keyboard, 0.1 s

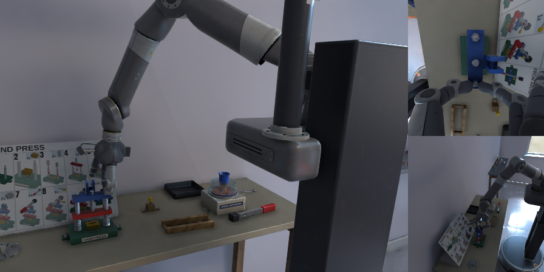R -306 410 1005, -10 99 -1, -43 -4 90, 9, tips 0 -18 158, 30 125 157, 0 14 160, -30 124 157. Base. Camera 558, 1 20 98, 100 -5 0

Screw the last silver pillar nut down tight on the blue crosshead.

> a1 i1 q9 x3 thumb 0 1 0 middle 0 0 -1
